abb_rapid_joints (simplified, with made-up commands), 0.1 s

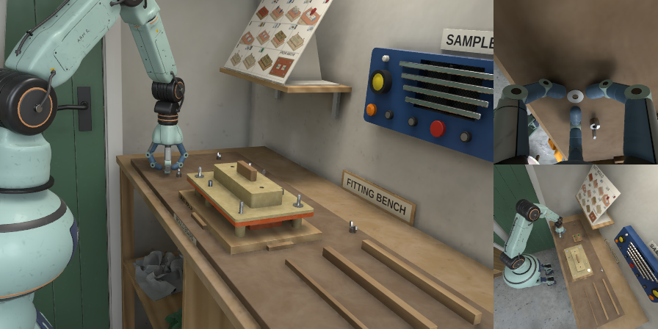R joints -36 37 105 -7 33 86, 381 292 17, 0 0 -100, 71 -70 0, 32, tips 0 -24 132, 21 12 132, -21 12 132. Torso joints 291. Base. Camera -24 -1071 475, 43 86 -29, 90 -43 6
MoveAbsJ [-36.0,36.9,105.1,-7.2,32.9,86.3], v10, fine, tool0;
g_MoveTo 32.2;
Set_thumb [0.0,-23.9,132.0];
Set_index [20.6,12.0,131.8];
Set_middle [-21.5,12.0,131.8];
Set_torso [291.4];
Set_base [0.0,0.0,0.0];

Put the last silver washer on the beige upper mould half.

MoveAbsJ [-36.0,37.1,105.1,-7.2,32.8,86.3], v10, fine, tool0;
g_MoveTo 23.6;
Set_thumb [0.0,-19.1,133.0];
Set_index [17.6,9.9,132.8];
Set_middle [-17.5,9.9,132.9];
Set_base [0.0,-0.2,0.0];
